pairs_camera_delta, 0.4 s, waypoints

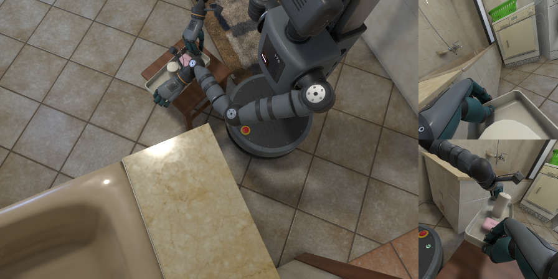R -42 -383 1246, 22 56 80, -64 70 -32, 0, tips 16 40 124, 21 52 125, 5 51 125, -13 52 121, -26 50 109. L -209 -173 1183, -45 29 85, 62 -58 53, 0, tips 15 -41 124, 21 -53 126, 5 -52 125, -12 -51 122, -28 -53 109. Camera 1576, 0 -29 -96

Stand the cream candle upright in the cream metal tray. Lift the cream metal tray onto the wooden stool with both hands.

R: position x=-1 y=+28 z=+90 rotation rx=-0.1 ry=+0.2 rz=+0.5 grip=+1 thumb thumb_x=+6 thumb_y=+39 thumb_z=-23 index index_x=-3 index_y=-21 index_z=-11 middle middle_x=+0 middle_y=-10 middle_z=-6 ring ring_x=+1 ring_y=-3 ring_z=-1 little little_x=+1 little_y=-3 little_z=-1 | L: position x=+0 y=+27 z=+90 rotation rx=+0.2 ry=-0.2 rz=-0.5 thumb thumb_x=+4 thumb_y=-37 thumb_z=-22 index index_x=-2 index_y=+22 index_z=-11 middle middle_x=+0 middle_y=+9 middle_z=-4 ring ring_x=+2 ring_y=+10 ring_z=-5 little little_x=+2 little_y=+4 little_z=-1
